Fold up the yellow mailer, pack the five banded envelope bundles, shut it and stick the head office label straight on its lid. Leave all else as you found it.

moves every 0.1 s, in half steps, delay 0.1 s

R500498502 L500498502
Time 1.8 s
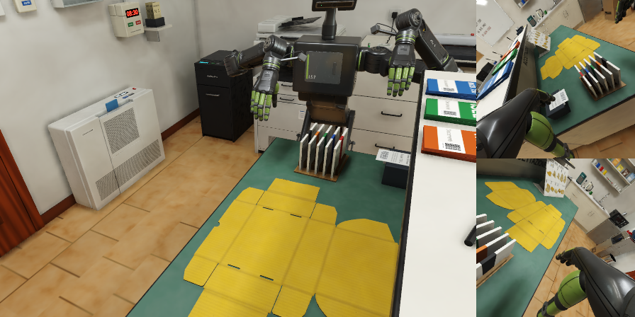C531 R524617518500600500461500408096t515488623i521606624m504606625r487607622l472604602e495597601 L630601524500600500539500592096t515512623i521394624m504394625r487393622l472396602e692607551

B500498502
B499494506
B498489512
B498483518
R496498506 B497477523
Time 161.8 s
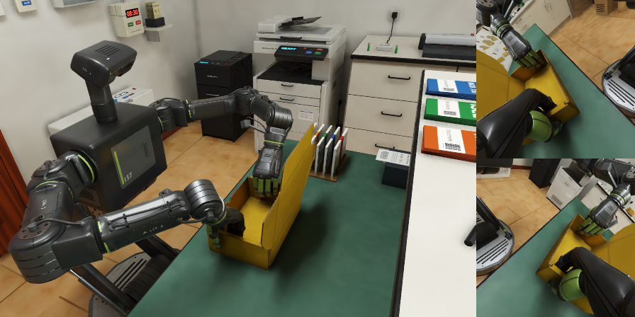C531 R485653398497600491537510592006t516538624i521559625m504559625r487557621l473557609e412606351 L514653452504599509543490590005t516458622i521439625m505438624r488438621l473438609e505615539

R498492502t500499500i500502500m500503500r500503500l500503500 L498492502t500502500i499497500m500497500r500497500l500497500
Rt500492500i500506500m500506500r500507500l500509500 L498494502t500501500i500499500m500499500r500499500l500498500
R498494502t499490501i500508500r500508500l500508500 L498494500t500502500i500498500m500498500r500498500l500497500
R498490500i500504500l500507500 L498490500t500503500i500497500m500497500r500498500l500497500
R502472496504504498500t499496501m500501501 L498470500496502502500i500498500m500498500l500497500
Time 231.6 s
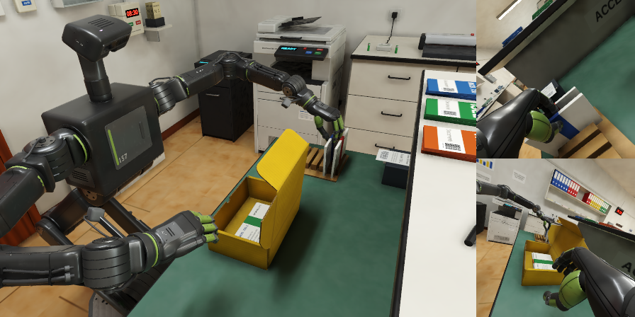C531 R473624372514585550575458551047t515516624i521578626m504578625r487578622l473581609e377602343 L575636497524596483422529556002t516461623i521443625m505445624r487446622l472445609e489590570

hold
L496496498
hold
L498496500
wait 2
L498482500
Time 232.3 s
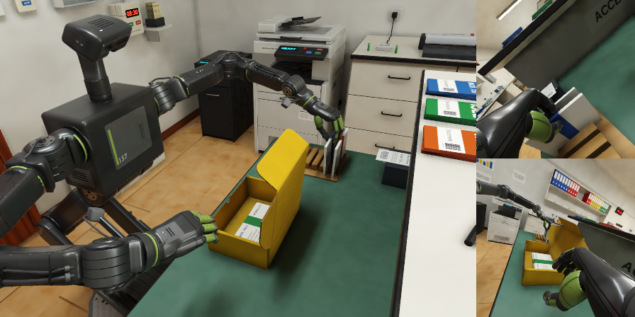C531 R473624372514585550575458551047t515516624i521578626m504578625r487578622l473581609e377602343 L575636496524596483422529556002t516461623i521443625m505445624r487446622l473445609e489590570

L498464500
L496446502
L488434501m500507497r501506497l500501500e492476503
L462432497
L435438491
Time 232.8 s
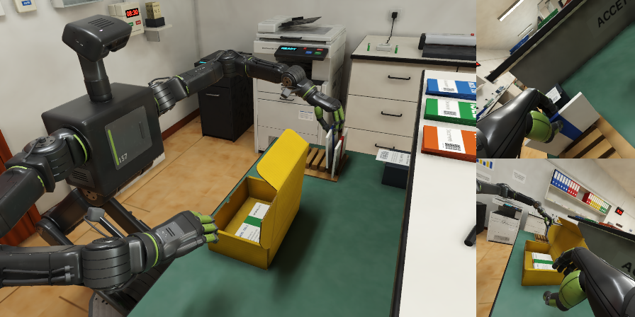C531 R473624372514585550575458551047t515516624i521578626m504578625r487578622l473581609e377602343 L574626496524596483422529555001t516461623i521443625m505445624r488448622l473446609e488587571

L419446490t502472486r500503499
L413452483
L414464471
L413472459500500500500
L416484449498500500500
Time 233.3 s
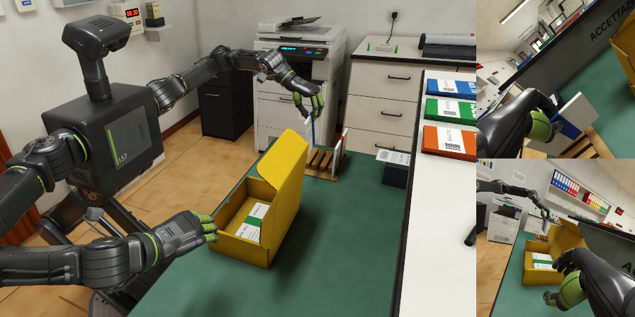C531 R472624372514585550575458551047t515516624i521578626m504578625r487578622l473581609e377602343 L553612492525595483422530555001t516461623i521443625m505445624r487448621l472446609e481586577

L420490442498498500500e507478487
L423494438500498500500e514466473
L425494436498498498500e517464467
L427498432t501472486r501504498l500501500e521462458
L431498431498500498500e526458446
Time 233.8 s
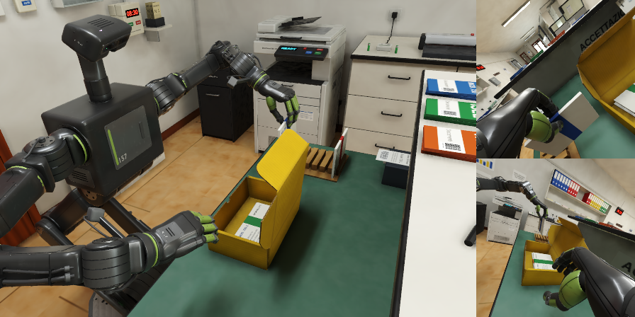C531 R473625372514585551575458551047t515516624i521578626m504578625r487578622l473581609e377602343 L531610475526595482422532553001t516461623i521443625m505445624r487448621l472446609e484579572

L438500423496500496500e529454432
L446500418496498496500
L454502414496498496500
L461502411494500494500
L465504411493500491500e520470395
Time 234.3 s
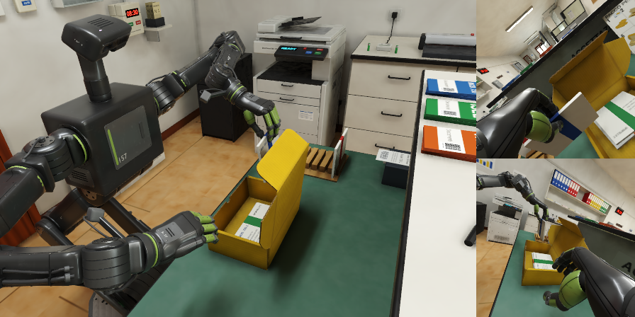C531 R473625372514585551575458551047t515516624i521578626m504578625r487578622l473581609e377602343 L516610453530593480422536551001t516461623i521443625m505445624r488448621l472447609e492567552

L467504411493500491500e512472393
L467504411495500492500e506482390
L468502415495500492500e502492394
L473502430494500494500e499496414
L482500452496500496500e495496439
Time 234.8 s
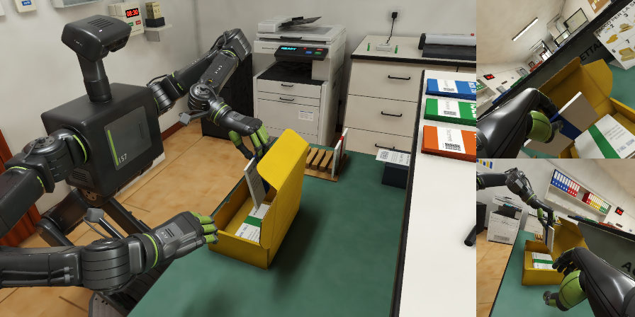C531 R472625372514585551575458551047t515516624i521578626m504578625r487578622l473581609e377602343 L508612427537590476425544549001t516461623i521443625m505445624r488448621l472447609e496561523

L492500479
L496498496
L498498502498500500500
L500498504
Lt500472486
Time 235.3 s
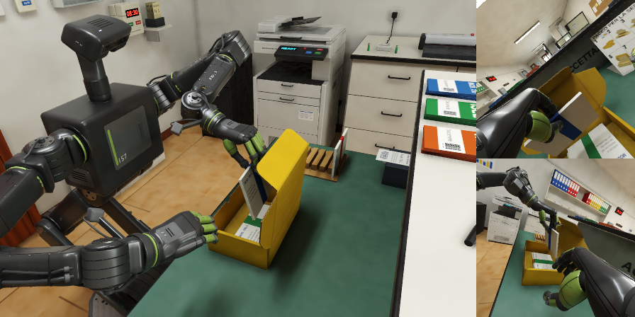C531 R472624372514585551575458551047t515516624i521578626m504578625r487578622l473581609e377602343 L505612420539588474426547548001t516461623i521443625m505445624r488448621l472447609e496561514

hold
hold
L500496504
L500496506
L500498504
hold
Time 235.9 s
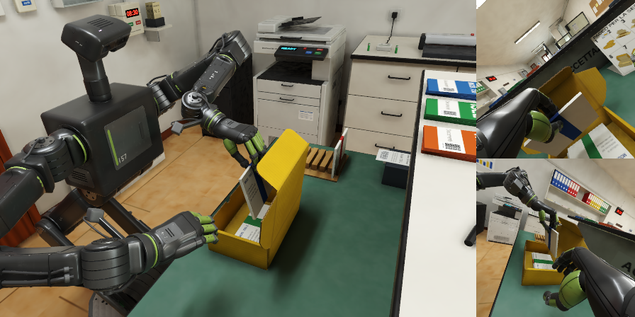C531 R472624372514585551575458551047t515516624i521578626m504578625r487578622l473581609e377602343 L506612420539588474426547548001t516461623i521443625m505445624r488448621l472447609e496561515

hold
hold
L506516500498500496500
L514538497495500492500
L521558492493500489500
L525568490493500489500e518544473
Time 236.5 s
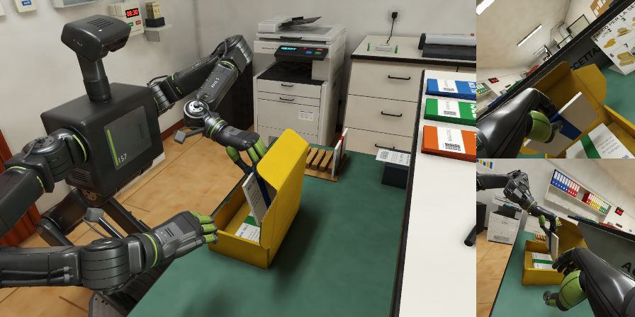C531 R472624372514585551575458551047t515516624i521578626m504578625r487578622l473581609e377602343 L508618419542586472428551547001t516461623i521443625m505445624r488448621l472447609e497564513

L521564494493500489500e514542473
L510552497t499479491i499513495m500505498r501503499e510536477
L496534504498500496500t500493497i500505498m500502499r500501500
L485516509t500501500i500499500m500499500r500499500l500499500
L483510509500500502500t500503500i500497500m500497500r500497500l500496500
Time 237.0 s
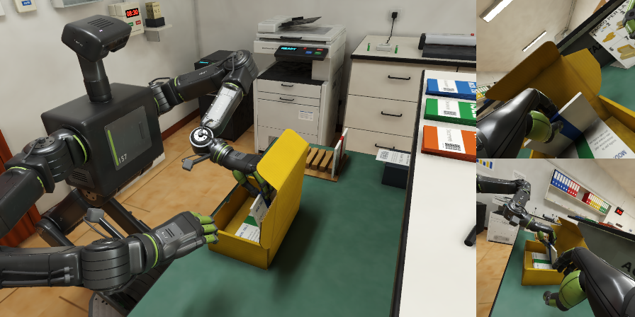C531 R473625372514585551575458551047t515516624i521578626m504578625r487578622l473581609e377602343 L511633418548582469432557545003t516462623i521443625m504445624r488448622l472447609e501574508

L485512509504500506500t500500499i500499500m500499500r500499500l500498500
L487518507507500511500t500501500i500498500m500497500r500497500l500497500
L490520505509500513500t500506500i500494500m500493500r500490500l500491500
L492520503509500515500t499509501i500493500m500492500r500489500
L494520504509500515500m500493501r500491500l500491500
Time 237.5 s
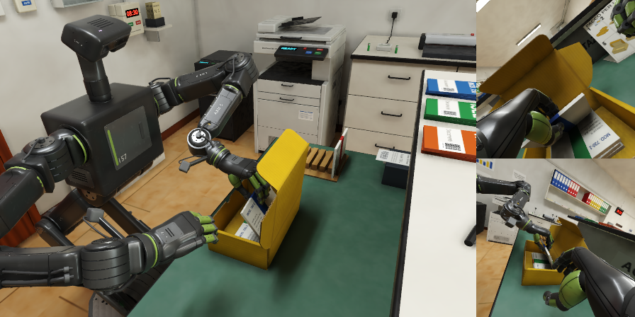C531 R472624372514585551575458551047t515516624i521578626m504578625r487578622l473581609e377602343 L507638419541587473427549548013t516467623i521437625m504439624r488440621l472440609e502576507

L496520504509500513500t499506501i500496500m500494501r500493500l500491500e498500496
L498522504509500513500t500506500i500495500m500494500r500493500l500491500e498500496
L498522502509500513500t500505500m500495500e500504496
L498522502507500513500t500505500i500495500m500495500r500495500l500495500e502508496
L498524502507500513500t500504500i500496500m500496500r500496500l500496500e502508496
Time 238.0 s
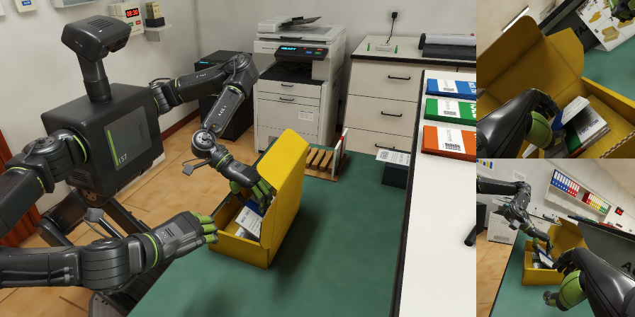C531 R472624372514585551575458551047t515516624i521578626m504578625r487578622l473581609e377602343 L506644419529594481422535551032t515477624i521430625m504430625r488429622l472427609e502577506

L498522502509500513500t500505500i500495500m500495500r500495500l500495500
L494518504511500515500
L489512507511500517500
L487506507509500515500
L489500507507500511500
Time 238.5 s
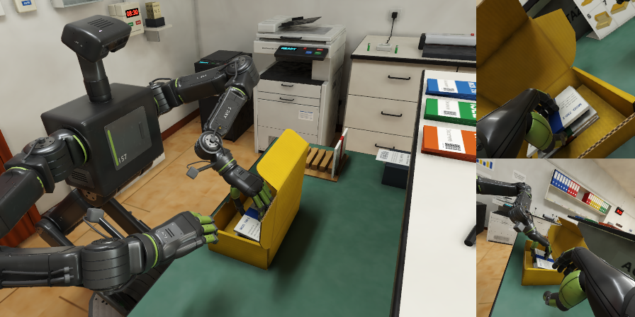C531 R472625372514585551575458551047t515516624i521578626m504578625r487578622l473581609e377602343 L504650420515598490418518554043t515482624i521424625m504424625r488424622l472422609e502578506

L494498504504500506500
hold
hold
L504480502
L508462501t500499500r500502500l500501500
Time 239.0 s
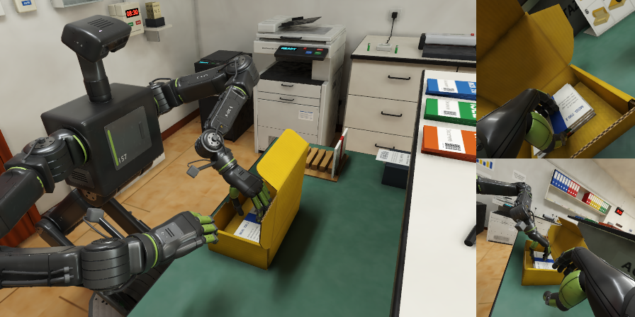C531 R472625372514585551575458551047t515516624i521578626m504578625r487578622l473581609e377602343 L503650421511599492417514554043t515482624i521424625m504424625r488424622l472422609e502578506

L508446505498498498500t500494500i500503500m500501500e491468511
L503438508496498496500t500496500i500504500m500504500r500504500l500504500e489462515
L501442514496498494500t501491499i500505500m500503500
L499454518496498494500t500497500i500504500m500504500r500504500l500505500
L500460524494498494500t500500501i500501500m499500500r500504500
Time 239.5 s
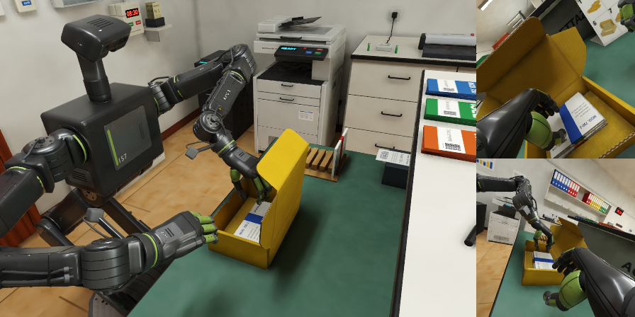C531 R472624372514585551575458551047t515516624i521578626m504578625r487578622l473581609e377602343 L504636422515598490417518553033t515476624i521429625m504427625r488427622l472425609e500570510

L504462532494498494500t500493499i500505499m500503499r500505500l500505500
L512464551497498492500t500498500i500504500m500504500
L521466570497500492500t500497500r500503500l500503500e496488578
L528476584494502494500m500503501e494498600
L533484591496502496500t500497500i500501500m500501500r500502500l500502500e493512612
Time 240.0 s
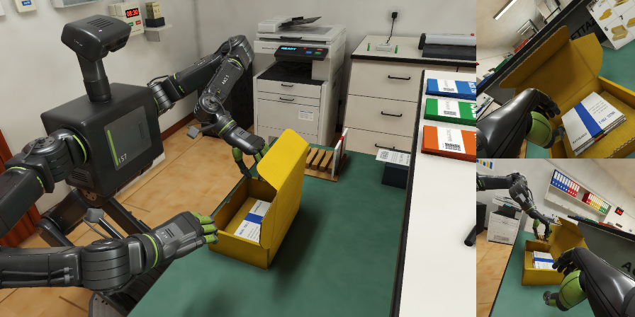C531 R472625372514585551575458551047t515516624i521578626m504578625r487578622l473581609e377602343 L508626435522596486418526551025t515472624i521434625m504432625r488433622l472431609e499566524

L535488591498502496500t501486496i500507498m500503499e487522611
L537488589498504496500t500498500i500501500m500501500l500502500e479528613
L539488587496504496500t500492498i500505499m500503499r500501500e469532610
L546488584t499505502i500497501m500499501r500501500
L556490577500502498500t500496499i500502500m500502500
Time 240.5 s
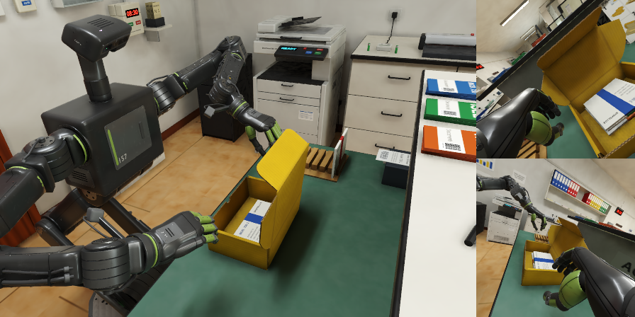C531 R472624372514585551575458551047t515516624i521578626m504578625r487578622l473581609e377602343 L519623460526595482421531552013t516464623i521438624m504435625r488435621l472433609e493573555

L567490567t499506502i500498501m500502501
L576490560500502500500t500498500i500502500m500501500
L580490554t500504501i500498500r500501500l500501500e479522533
L582490552502502502500i500500501m500501500e484512523
L580490550t500503501i500499501e491508513
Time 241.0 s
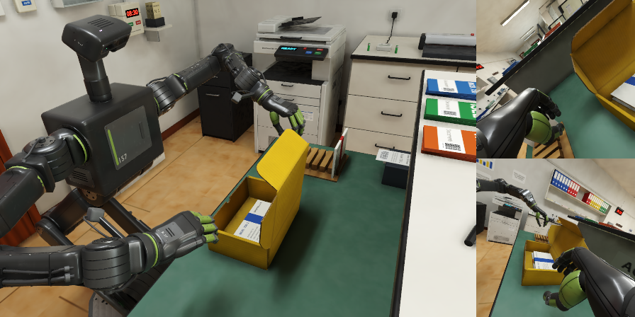C531 R473624372514585551575458551047t515516624i521578626m504578625r487578622l473581609e377602343 L539621477525595482422531554015t515467624i521437625m504435625r488436621l472434609e485582572

L580490550e495506508
L581492548502500500500t500499500i500502499
L583498544t500500499i500501500
L585504537500496500500t500501500
L586514527500492500500t500501500
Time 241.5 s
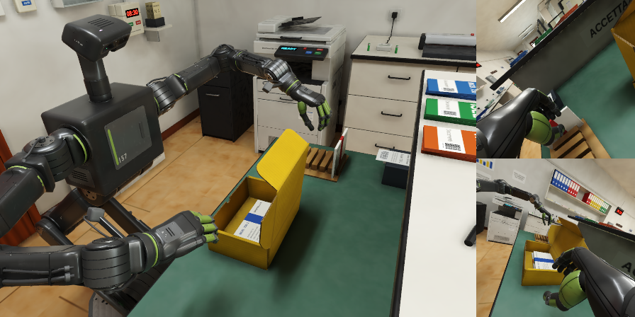C531 R473624372514585550575458551047t515516624i521578626m504578625r487578622l473581609e377602343 L562620490524596483421529555016t515468624i521438626m504437625r488437621l472434609e485584573

L583522516500490498500
L569522509500490498500
L548514506e520496469
L522506502500496498500
hold
